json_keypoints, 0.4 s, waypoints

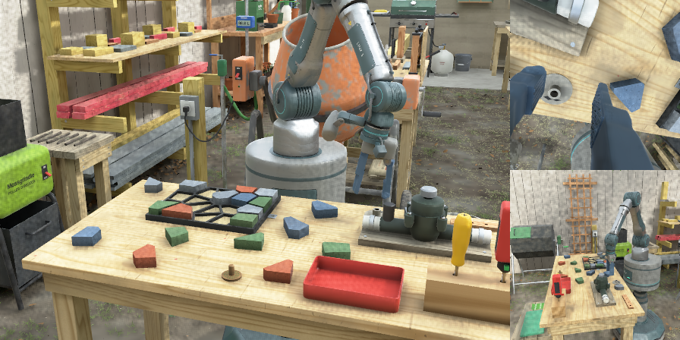R 437 178 92, -2 -20 -98, -14 -97 20, 58. Base. Camera 1851 46 625, -94 -9 -33, -10 100 -1
{"arm": {"points": [439.2, 202.7, 209.0, 441.9, 216.1, 83.5, 431.3, 140.5, 99.5]}, "base": [0.0, 0.0, 0.000]}

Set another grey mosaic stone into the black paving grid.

{"arm": {"points": [408.9, 329.5, 185.9, 409.3, 341.7, 60.3, 406.7, 265.6, 77.1]}, "base": [-0.1, -0.2, 0.000]}
